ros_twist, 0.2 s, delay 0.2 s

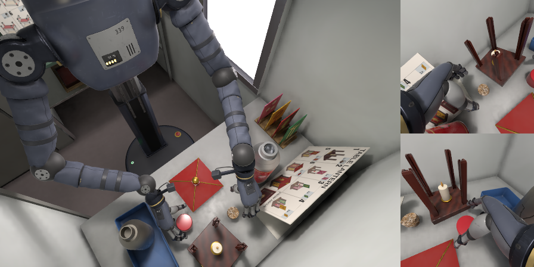R 550 -106 85, 33 48 -81, 82 -57 0, 96, tips 15 -11 123, 23 104 125, 6 105 126, -10 40 66, -22 39 60. L 625 98 170, -5 -14 -99, -98 18 2, 83, tips 15 2 124, 21 -96 125, 4 -96 125, -12 -97 121, -27 -97 106. Base. Camera 690 -97 1064, -38 24 -89, 58 82 -2

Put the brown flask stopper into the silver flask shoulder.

right_twist: {linear: {x: -0.003, y: -0.001, z: 0.001}, angular: {x: 0.00, y: 0.00, z: 0.00}}
right_gripper: {position: 0.095}
right_thumb: {thumb_x: 0.000, thumb_y: 0.000, thumb_z: 0.000}
right_index: {index_x: 0.000, index_y: 0.000, index_z: 0.000}
right_middle: {middle_x: 0.000, middle_y: 0.000, middle_z: 0.000}
right_ring: {ring_x: 0.000, ring_y: 0.000, ring_z: 0.000}
right_little: {little_x: 0.000, little_y: 0.000, little_z: 0.000}
left_twist: {linear: {x: 0.005, y: -0.018, z: -0.166}, angular: {x: 0.09, y: -0.03, z: 0.06}}
left_gripper: {position: 0.084}
left_thumb: {thumb_x: 0.000, thumb_y: 0.000, thumb_z: 0.000}
left_index: {index_x: 0.000, index_y: 0.000, index_z: 0.000}
left_middle: {middle_x: 0.000, middle_y: 0.000, middle_z: 0.000}
left_ring: {ring_x: 0.000, ring_y: 0.000, ring_z: 0.000}
left_little: {little_x: 0.000, little_y: 0.000, little_z: 0.000}
cmd_vel: {linear: {x: 0.000, y: 0.000}, angular: {z: 0.00}}
